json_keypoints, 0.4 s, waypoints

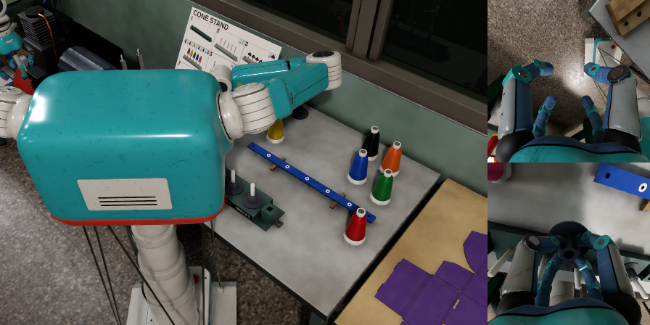R 295 -198 110, 0 -1 -100, -96 -29 0, 21, tips 0 -17 122, 17 0 122, 0 17 122, -17 0 123. L 360 394 325, 1 0 -100, 66 -75 0, 58, tips 0 35 123, 35 0 123, 0 -36 123, -36 0 123. Base. Camera -783 -255 1116, 69 0 -72, -1 -100 -1
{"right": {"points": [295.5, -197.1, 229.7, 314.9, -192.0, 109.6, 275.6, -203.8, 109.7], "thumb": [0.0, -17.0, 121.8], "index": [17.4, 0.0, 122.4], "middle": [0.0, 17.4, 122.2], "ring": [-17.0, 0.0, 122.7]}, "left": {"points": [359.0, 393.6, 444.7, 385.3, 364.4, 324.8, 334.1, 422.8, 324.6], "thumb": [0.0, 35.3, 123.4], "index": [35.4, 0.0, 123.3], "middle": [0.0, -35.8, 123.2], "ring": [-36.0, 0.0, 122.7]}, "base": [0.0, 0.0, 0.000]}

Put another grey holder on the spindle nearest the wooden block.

{"right": {"points": [302.7, -104.8, 290.2, 314.8, -101.7, 170.2, 290.0, -109.4, 170.3], "thumb": [0.0, 9.9, 102.6], "index": [-21.8, 0.0, 88.9], "middle": [0.0, -21.8, 89.6], "ring": [23.1, 0.0, 88.3]}, "left": {"points": [358.9, 393.7, 445.0, 385.2, 364.5, 325.2, 333.9, 422.9, 324.9], "thumb": [0.0, 36.1, 123.3], "index": [35.9, 0.0, 123.3], "middle": [0.0, -35.9, 123.2], "ring": [-36.1, 0.0, 122.6]}, "base": [-0.4, 0.0, 0.000]}
